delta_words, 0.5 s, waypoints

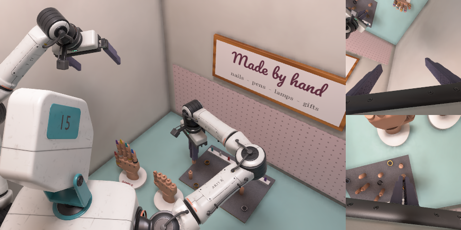R 28 1000 825, 0 100 1, -46 0 89, 6. L -280 551 862, 15 82 55, -99 15 4, 128. Base. Camera 1930, -4 68 73, 100 6 0

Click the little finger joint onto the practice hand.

R left 36 up 50 near 63 tipnear 1 cw 48 close 6 L right 0 B500500500
